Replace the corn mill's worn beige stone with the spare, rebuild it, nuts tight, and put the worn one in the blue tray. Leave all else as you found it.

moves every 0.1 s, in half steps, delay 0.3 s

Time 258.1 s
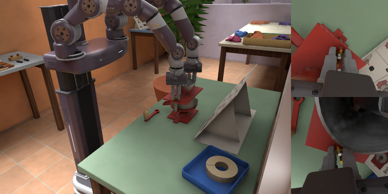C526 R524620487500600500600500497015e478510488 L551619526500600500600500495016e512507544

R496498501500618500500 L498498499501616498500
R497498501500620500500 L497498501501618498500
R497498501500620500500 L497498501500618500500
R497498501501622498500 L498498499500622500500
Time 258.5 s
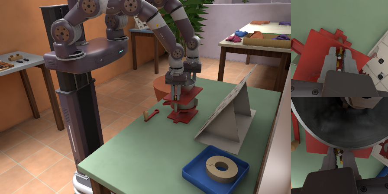C526 R524620487500600500588500452015e478510488 L551619526500600500587500451016e512507544

R497498501501620498500 L498498499500622500500
R497498501500618500500 L498498499500620500500
R496498501502618501500 L498498499500618500500
R496498501502620501500 L497498501500618500500
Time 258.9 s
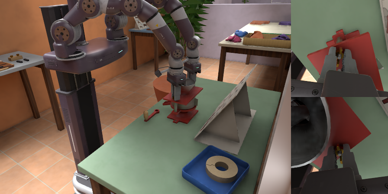C526 R524620487500600500506500400015e478510489 L551619526500600500505500400016e512507544

R496498501502620501500 L497498501500620500500
R496498501503620499500 L497498501500620500500
R496498499503620499500 L497498501500620500500
R496498499503612499500 L497498501500612500500
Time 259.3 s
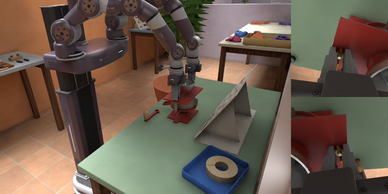C526 R524620487499600499435499424015e478510489 L551619526500600500434500425016e512507544

R496498499501578498500 L497498501500578500500
R496498499500540500514 L497498501500540500514
R496498499500514500500 L497498501500514500500
R498498499501504498500
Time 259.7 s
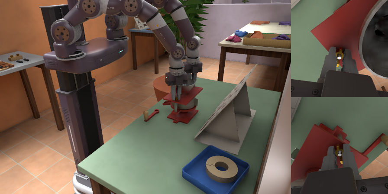C526 R524620487499600500400499502015e478510488 L551619526499600500400499504016e512507544

hold
R498494499500492500500 L496494499500492500500
R498470499500450500500 L496470499500450500500
R496450501498404499500 L498450499500404500500
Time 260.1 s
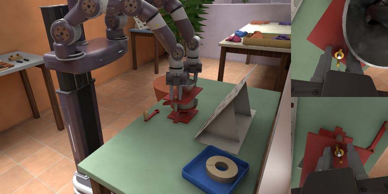C526 R524620487500600500400500509029e478510488 L551619526499600500400499510030e512507544

R496462501498384499500 L498460499500384500500
R496486501500382500500 L496486501500382500500
R498498499500380500500 L498498499500380500500
R501500498500378500500 L501500498500378500500
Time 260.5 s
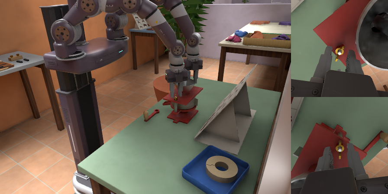C526 R524614487500600500408500462029e476505489 L551613526500600500407500463030e510502545

R498498499497380501500 L498498499500380500500
R496498501498380499500 L496496501500380500500
R496498501500380500500 L497496501498380499500
R498498499500380500500 L498498499498380499500
